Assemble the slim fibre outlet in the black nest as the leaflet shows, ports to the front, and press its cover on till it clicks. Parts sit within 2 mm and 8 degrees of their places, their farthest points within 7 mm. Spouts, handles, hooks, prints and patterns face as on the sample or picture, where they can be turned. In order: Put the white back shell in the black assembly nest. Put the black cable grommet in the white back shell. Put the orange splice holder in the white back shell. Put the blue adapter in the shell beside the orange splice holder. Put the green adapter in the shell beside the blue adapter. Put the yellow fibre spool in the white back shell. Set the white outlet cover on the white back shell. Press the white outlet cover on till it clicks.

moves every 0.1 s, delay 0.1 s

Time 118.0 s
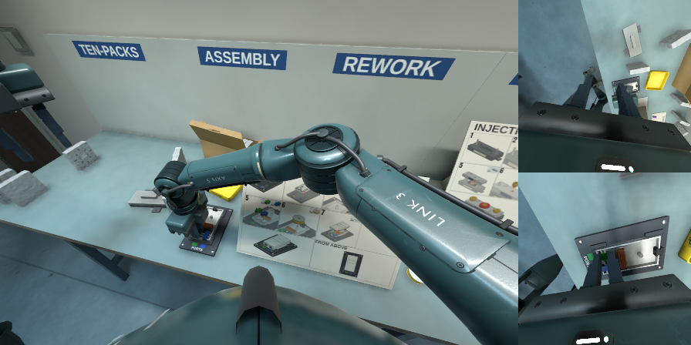C543 R457627320500600501524500597012e526546306 L406554319500600501564500577044e371529260 E500543

R500495500
R501489499
R506479497500503500500
R511472496500507500500
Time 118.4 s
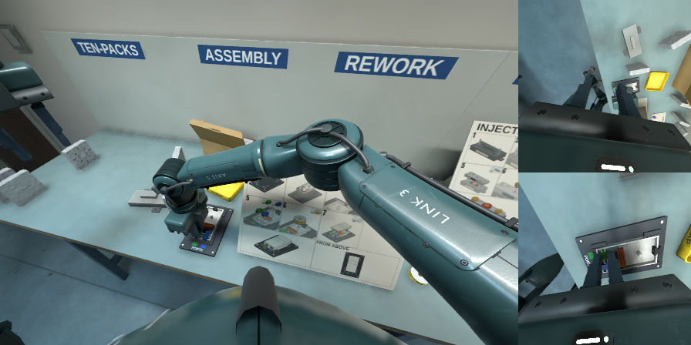C543 R457625319500600500524500597012e527544305 L406553319500600500564500577044e372528259 E500543

R520466494500512501500
R529463491500517500539
R537462489500522500500
R540463488500524500500
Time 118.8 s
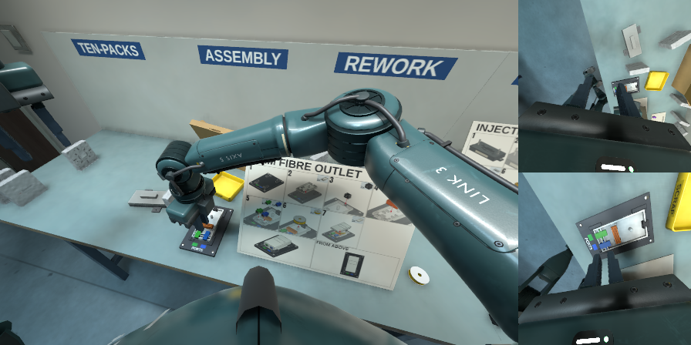C543 R465611316500600500539500592012e537534309 L406554319500600500564500577044e372528259 E500543

R541464488500525500500
R542464487499526500500
R542464486499526500500
R542464487499525499500
